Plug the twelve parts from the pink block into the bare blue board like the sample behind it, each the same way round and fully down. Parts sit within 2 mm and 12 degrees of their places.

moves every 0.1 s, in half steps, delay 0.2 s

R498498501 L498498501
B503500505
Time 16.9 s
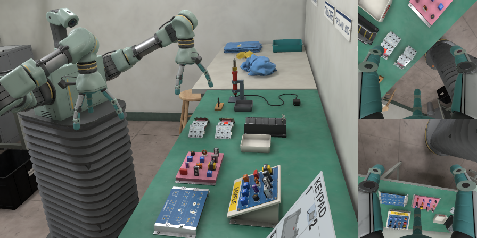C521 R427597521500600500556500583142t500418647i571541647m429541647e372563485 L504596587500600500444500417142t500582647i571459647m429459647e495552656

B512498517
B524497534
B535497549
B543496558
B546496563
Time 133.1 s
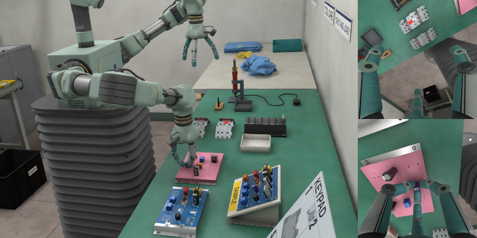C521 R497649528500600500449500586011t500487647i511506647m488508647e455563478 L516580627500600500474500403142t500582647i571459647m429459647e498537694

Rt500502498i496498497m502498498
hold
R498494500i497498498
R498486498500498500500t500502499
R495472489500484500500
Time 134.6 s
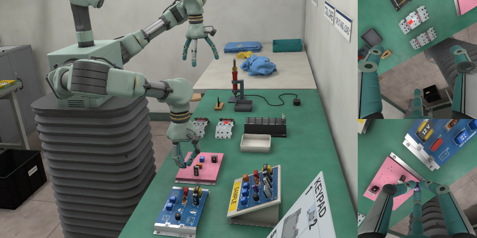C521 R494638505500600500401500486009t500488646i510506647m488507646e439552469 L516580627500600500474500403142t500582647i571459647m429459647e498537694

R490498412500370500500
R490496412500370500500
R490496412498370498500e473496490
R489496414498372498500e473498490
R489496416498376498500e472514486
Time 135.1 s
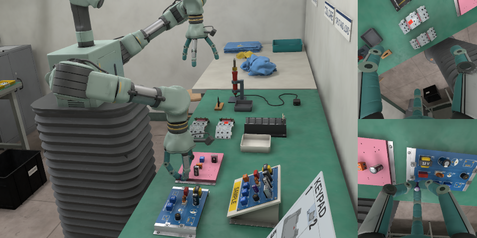C521 R492638486500600500452500412009t500488646i510506647m488507646e430552465 L515580627500600500474500403142t500582647i571459647m429459647e498537694

R490498422498382500500e473538481
R491500426498390500500e475550481
R492510438500408500500e484550485
R493520452500428500500e492536492
R494526473500454500500e505528497
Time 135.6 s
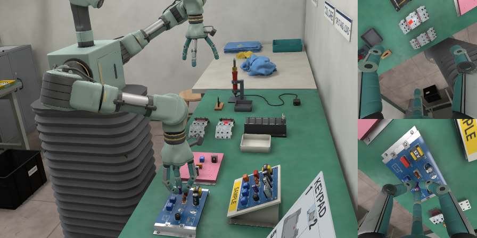C521 R491638469500600500532500405009t500488646i510506647m488507646e423558461 L515580627500600500474500403142t500582647i571459647m429459647e498537694

R497528488
R498522498
R498514500
hold
R498500502
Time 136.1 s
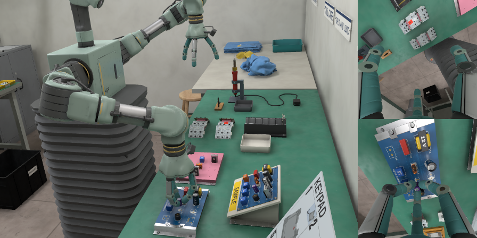C521 R490644465500600500551500414009t500488646i510506647m488507646e423562461 L516580627500600500474500403142t500582647i571459647m429459647e498537694

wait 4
R499496504
hold
hold
hold
Ri498498499m503500499
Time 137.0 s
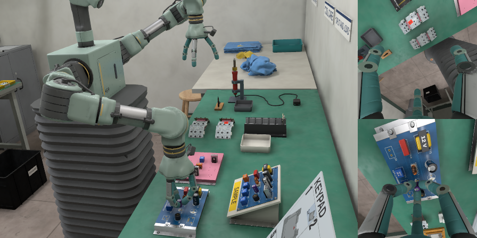C521 R490644466500600500550500414009t500488646i510506647m488507646e423562461 L515580627500600500474500403142t500582647i571459647m429459647e498537694

hold
hold
R498500502
R498504502
R498508502
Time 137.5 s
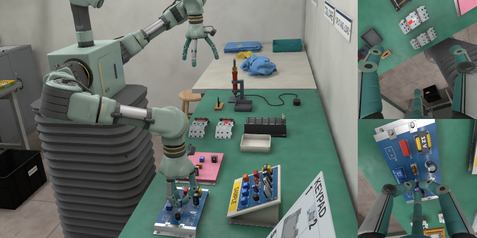C521 R490644466500600500550500414010t500488646i511506647m488508646e423562461 L515580627500600500474500403142t500582647i571459647m429459647e498537694

R498508502
R498506502m502498499
R498504502
R498504502
R498504502
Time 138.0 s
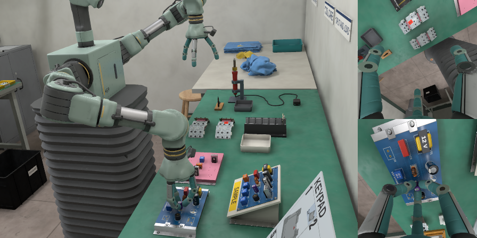C521 R491646466500600500550500414010t500488646i511506647m488508646e424563461 L516580627500600500474500403142t500582647i571459647m429459647e498537694

R498504502
hold
R498500502
hold
hold
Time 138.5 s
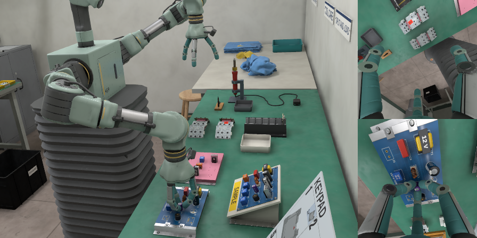C521 R491648466500600500550500414010t500488646i511506647m488507646e424564461 L516580627500600500474500403142t500582647i571459647m429459647e498537694

Ri497499499m501498500
Rt500501500i499500500m500499500
Rt500499500i501500500m499500500
R498496500t500498500i502501500m498501500
R498492500t500496500i503502500m497502500
R498486500t500495500i504502500m496503500
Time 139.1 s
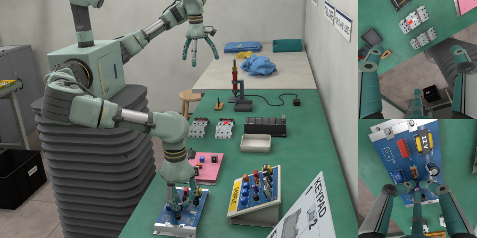C521 R491648466500600500550500414012t500487646i511506647m487508646e424564461 L515580627500600500474500403142t500582647i571459647m429459647e498537694

R498474502t500494500i506504500
R499462506
R503458524
R511462549m499500500
R522474585
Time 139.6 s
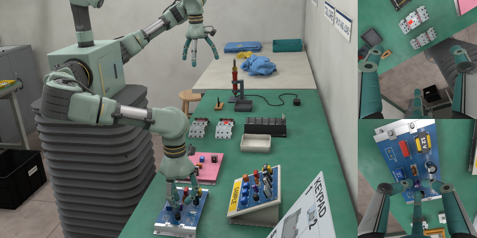C521 R491643467500600500550500414024t500480646i517510647m483510646e423562461 L515580627500600500474500403142t500582647i571459647m429459647e498537694

R531484616
R537492643
R540496659
R538498659
R536498648
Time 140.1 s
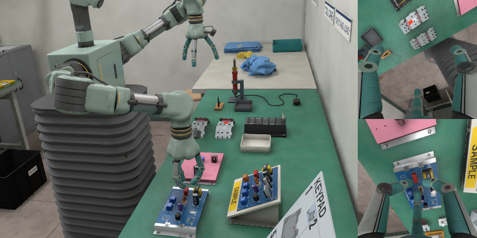C521 R498640490500600500550500414025t500480646i518510647m483510646e435559466 L516580627500600500474500403142t500582647i571459647m429459647e498537694

R528500621
R521502592e563496543
R511506555e542500529
R504506526
hold
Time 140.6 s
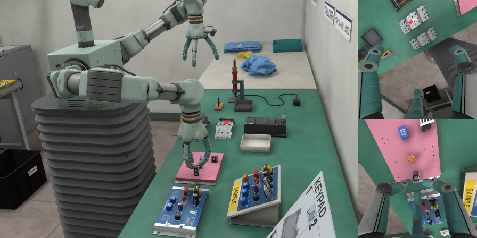C521 R504640514500600500550500414025t500480646i518510647m483510646e450558475 L516580627500600500474500403142t500582647i571459647m429459647e498537694

hold
hold
hold
hold
hold
hold
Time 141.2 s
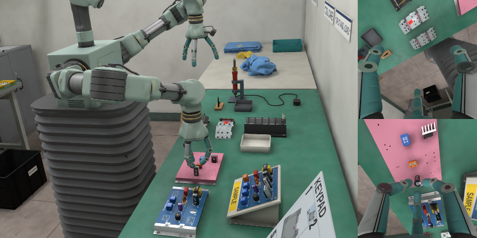C521 R504641515500600500550500414025t500480646i518510647m483510646e451559475 L516580627500600500474500403142t500582647i571459647m429459647e498537694

R498498498
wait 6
R498504500
R498510500
R498518500
R498522500
R498522500
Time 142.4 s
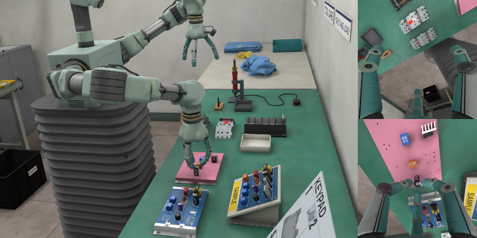C521 R504642515500600500550500414025t500480646i518510647m483510646e451560475 L516580627500600500474500403142t500582647i571459647m429459647e498537694

R498516500
R498508502
hold
hold
hold
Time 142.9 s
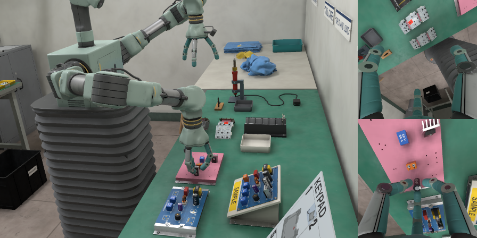C521 R504646515500600500550500414025t500480646i518510647m483510646e451562475 L516580627500600500474500403142t500582647i571459647m429459647e498537694

Rt500504500i495497499m503498500
Rm504497500
Rt500505500
Rt500505500i496498500m504497500
Ri496498500m504498500
Rt500501499i498499499m503499499
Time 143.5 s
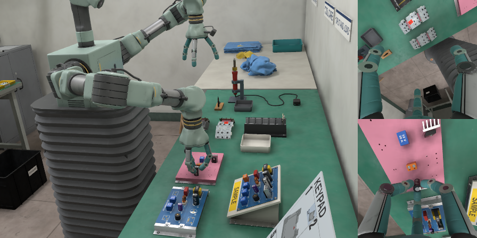C521 R504646515500600500550500414016t500484647i514508646m486508647e451562475 L516580627500600500474500403142t500582647i571459647m429459647e498537694

Rt500501499i498498498m503498498
R498494498
R498486498
R498472500t500502499i498500499m502499499
R498460498500502500500
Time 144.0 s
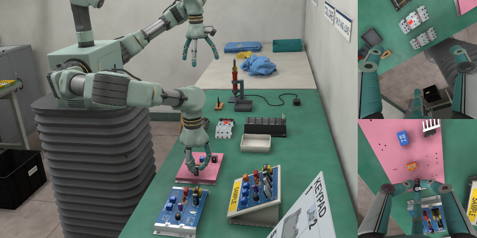C521 R504646515500600500550500414015t500484647i513507646m486508647e451562475 L516580627500600500474500403142t500582647i571459647m429459647e498537694

R496446482500516500500
R494438463500534500500
R493440432500558500500
R489450408500580500500
R488468386500600500500
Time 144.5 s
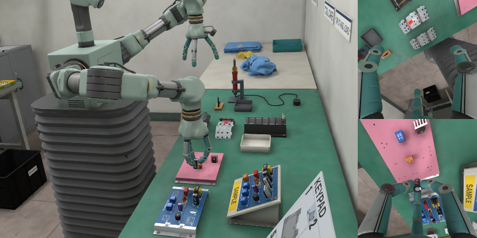C521 R504636510500600500536500407015t500485646i513508646m486508647e447557473 L516580627500600500474500403142t500582647i571459647m429459647e498537694

R487484372500612500500
R487494363500618500500
R487498363500620500500
R487502372500614500500
R488508384498604500500
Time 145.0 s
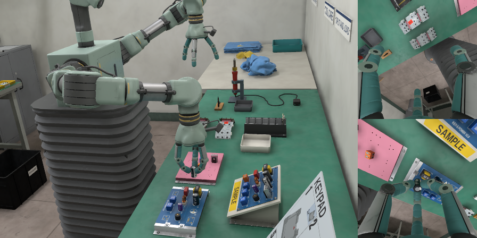C521 R501632483500600501459501409015t500485646i513508646m486508647e434558465 L516580627500600500474500403142t500582647i571459647m429459647e498537694

R490524404498584500500
R492540428498564500500
R494542456500538500500
R496536480
R497522497
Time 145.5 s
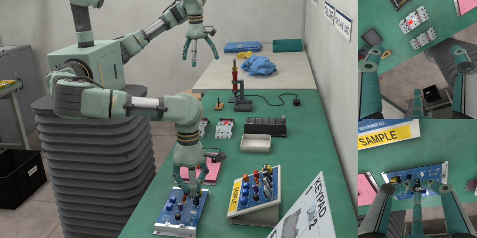C521 R500638464500600500415500448015t500485646i513508646m486508647e430564463 L516580627500600500474500403142t500582647i571459647m429459647e498537694

R498512502
hold
hold
hold
R498498502
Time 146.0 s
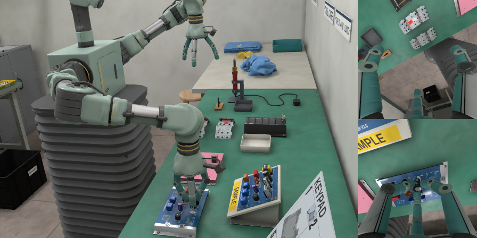C521 R500642463500600501414500449015t500485646i513508646m486508647e431566463 L516580627500600500474500403142t500582647i571459647m429459647e498537694

hold
R499498504
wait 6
R497500503
R497504503
R497508503
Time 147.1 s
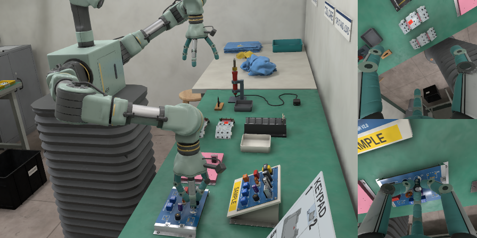C521 R500642463500600501414500449015t500485646i513508646m486508647e431566463 L515580627500600500474500403142t500582647i571459647m429459647e498537694

R498508502
R498506502
R498504502
R498504502
R498504500
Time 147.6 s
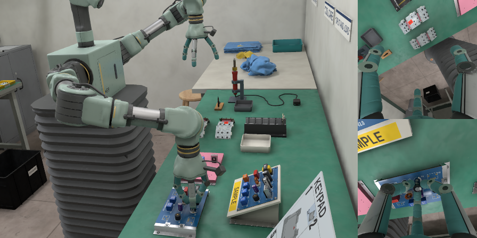C521 R500644463500600501414500449015t500485646i513508646m486508647e431567463 L516580627500600500474500403142t500582647i571459647m429459647e498537694

R498504500
hold
R498500502
hold
hold
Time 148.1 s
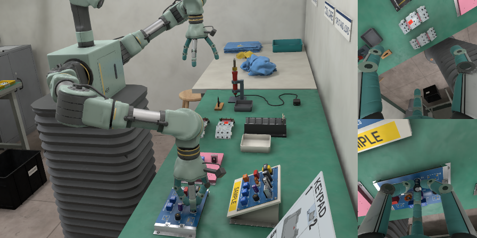C521 R500645463500600500414500449015t500485646i513508646m486508647e431567463 L515580627500600500474500403142t500582647i571459647m429459647e498537694

Rt500501500i499499500m501499500
Rt500499500i500499500m500499500
Rt500498500i501501500m499501500
R498496502t500497500i503502500m497502500
R498492502t500497500
R498486502
R498472502t500498500
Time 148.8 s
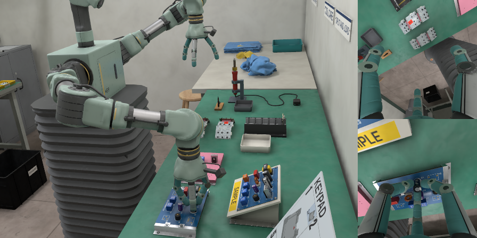C521 R500645463500600501414500449020t500482646i516509646m484509647e431567463 L516580627500600500474500403142t500582647i571459647m429459647e498537694

R497464505
R499466523498498500500i501500500
R503474549498494500500
R507486585500490500500
R512492614500486500500e535488517
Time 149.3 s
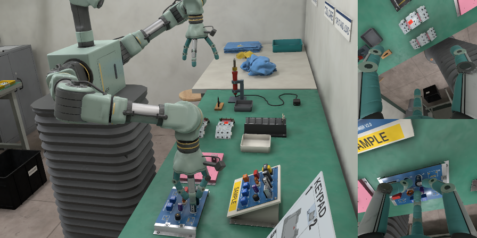C521 R500640466500600500414500448023t500480646i517510646m483510647e431565463 L515580627500600500474500403142t500582647i571459647m429459647e498537694

R514496640500484500500e549488524
R515496657500482500500
R515496667500480500500
R514498669500480500500
R514508659500482500500
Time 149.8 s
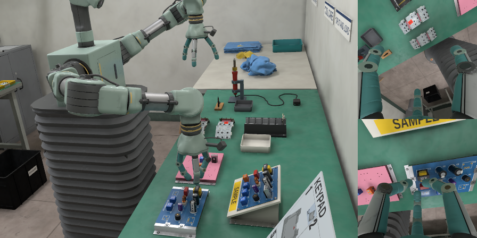C521 R503639495500600500421500439024t500480646i517510646m483510647e440562468 L516580627500600500474500403142t500582647i571459647m429459647e498537694

R512516645502484500500
R509524619502486500500
R506524591502488500500
R502520555
R499512525
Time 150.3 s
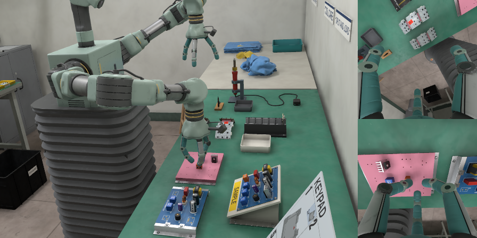C521 R506643523500600499429500430024t500480647i517510646m483510647e456564478 L516580627500600500474500403142t500582647i571459647m429459647e498537694

R497506507
hold
hold
hold
hold
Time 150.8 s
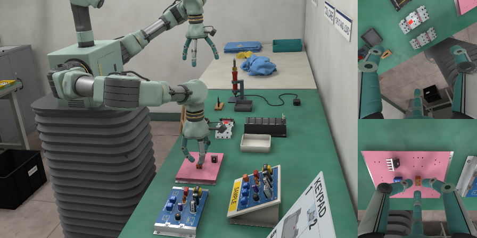C521 R506645526500600500430500429024t500480647i517510646m483510647e458566480 L516580627500600500474500403142t500582647i571459647m429459647e498537694

hold
R498496498
hold
hold
R498498498
hold
hold
R498498500
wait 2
R498504500
R498510500
R498516500
R498518500
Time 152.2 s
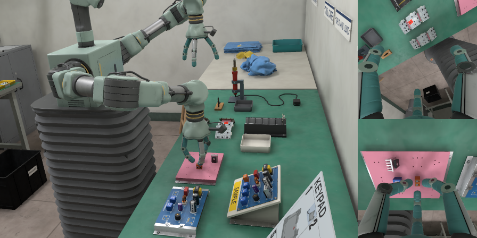C521 R506646526500600500430500429024t500480647i517510646m483510647e457566480 L516580627500600500474500403142t500582647i571459647m429459647e498537694

R498516500
R498512500
R498508500
hold
hold
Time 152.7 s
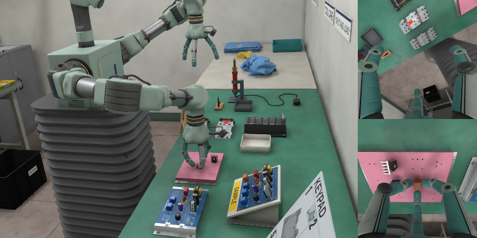C521 R506649526500600500430500429024t500480647i517510646m483510647e458568480 L516580627500600500474500403142t500582647i571459647m429459647e498537694

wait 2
Rt500505500i496498500m505497500
hold
Rt500505500i496498500
Rt500505500i496498500m505497499
Rt500505500i496498500m503498499
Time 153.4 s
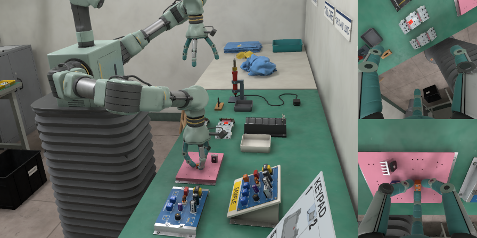C521 R506649526500600500430500429016t500484647i515508647m486508647e458569480 L516580627500600500474500403142t500582647i571459647m429459647e498537694

Rt500502499i497498498m504498498
R498494500
R498490500
R494480493500508500500
R487468480500524500500
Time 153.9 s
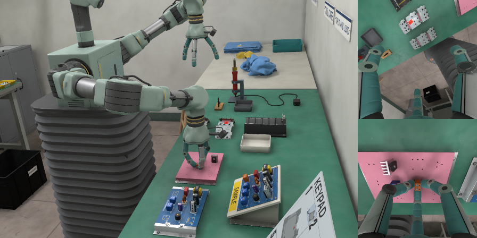C521 R507649526500600500430500429013t500485647i514508646m488507647e458568480 L516580627500600500474500403142t500582647i571459647m429459647e498537694

R477460460500546500500
R466460440500570500500
R458470423500590500500
R451482411500606500500
R447492401500616500500
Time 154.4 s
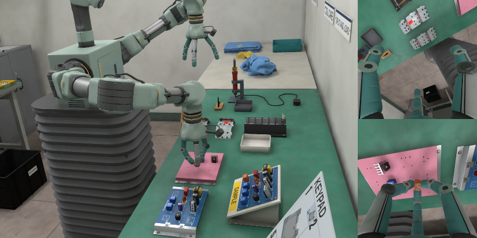C521 R503643519500600500412500452013t500485647i514508646m488507647e449566473 L516580627500600500474500403142t500582647i571459647m429459647e498537694

R446496397500620500500e413510452
R447498401500618500500
R450498409500610500500
R457496421500594500500
R467496438498576500500
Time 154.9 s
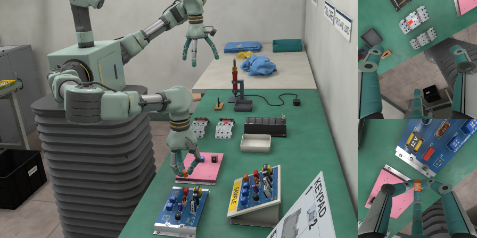C521 R492642499500600500405500532013t500485647i514508646m488507647e431568463 L516580627500600500474500403142t500582647i571459647m429459647e498537693

R476502458498552500500
R487512478
R492516492i498498499m502498499
R498514498
R498508502500500500500
